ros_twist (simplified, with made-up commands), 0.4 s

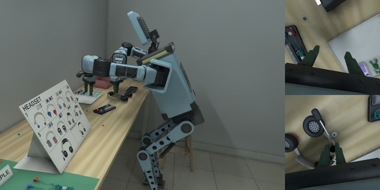R 385 5 74, 1 0 -100, 33 94 1, 14. L 537 173 93, 0 0 -100, 74 -67 0, 70. Base. Camera -53 1593 586, 14 -94 -30, -98 -17 10

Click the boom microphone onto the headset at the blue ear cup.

right_twist: {linear: {x: -0.041, y: 0.041, z: -0.073}, angular: {x: -0.01, y: 0.02, z: 0.03}}
right_gripper: {position: 0.000}
left_twist: {linear: {x: 0.000, y: 0.000, z: 0.000}, angular: {x: 0.00, y: 0.00, z: 0.00}}
left_gripper: {position: 0.070}
cmd_vel: {linear: {x: 0.000, y: 0.000}, angular: {z: 0.000}}
